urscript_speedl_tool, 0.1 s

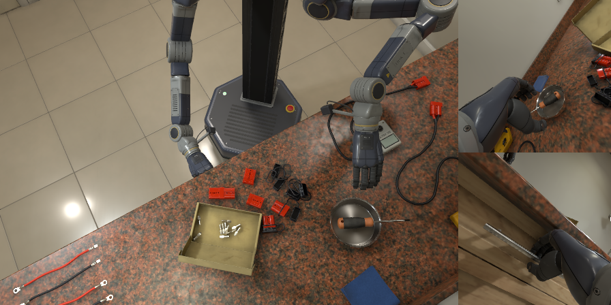R -92 1335 414, 39 61 -69, 30 -79 -53, 12, tips 15 31 123, 21 60 125, 4 56 123, -12 62 122, -28 65 109. L 319 1052 361, 10 95 -29, 10 28 95, 60, tips 15 -9 125, 21 -84 126, 4 -84 125, -12 -85 121, -28 -87 109. Camera 2125, -3 93 38, 100 3 0

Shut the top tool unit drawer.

speedl(in_tool([-0.003, -0.001, -0.089, 0.00, 0.00, 0.00]), a=5) # right
rq_move(178) # right
set_thumb([0.003, 0.062, 0.005]) # right
set_index([0.000, 0.000, 0.000]) # right
set_middle([-0.002, 0.039, 0.014]) # right
set_ring([-0.003, -0.018, 0.001]) # right
set_little([0.000, 0.000, 0.000]) # right
speedl(in_tool([-0.001, 0.001, 0.000, 0.00, 0.00, 0.00]), a=5) # left
rq_move(95) # left
set_thumb([0.000, 0.000, 0.000]) # left
set_index([0.000, 0.000, 0.000]) # left
set_middle([0.000, 0.000, 0.000]) # left
set_ring([0.000, 0.000, 0.000]) # left
set_little([0.000, 0.000, 0.000]) # left
